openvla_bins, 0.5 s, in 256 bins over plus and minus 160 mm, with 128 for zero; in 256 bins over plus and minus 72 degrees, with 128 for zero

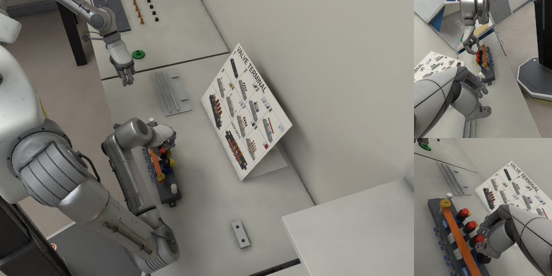R -153 39 1356, 2 62 78, 66 -60 46, 17, tips 16 32 134, 26 65 136, 7 65 135, -11 47 60. L -322 -229 1505, -2 60 80, -60 -65 47, 29, tips 15 -28 134, 26 -73 136, 6 -73 136, -11 -43 71. Base. Camera 1221, 2 -60 -80

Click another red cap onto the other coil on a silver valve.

131 119 120 130 125 130 70 127 125 128 128 134 128 128 134 128 128 126 135 128 128 128 128 128 128 71 128 128 128 128 128 128 128 128 128 128 128 128 128 128 128
